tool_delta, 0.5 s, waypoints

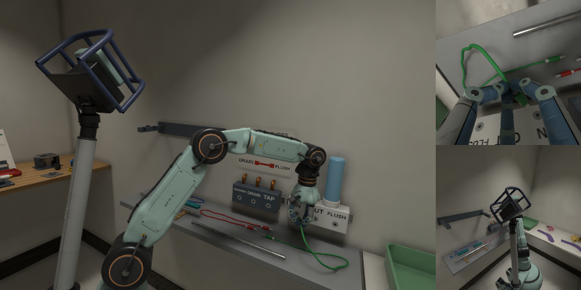R 318 411 700, 2 100 4, -21 -3 98, 1, tips 0 -7 147, 10 6 147, -6 1 147. Base. Camera 542, 1 19 98, 100 -4 0

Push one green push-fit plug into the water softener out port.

R470487507502500538507t500516491i479489487m520491486 B500500500
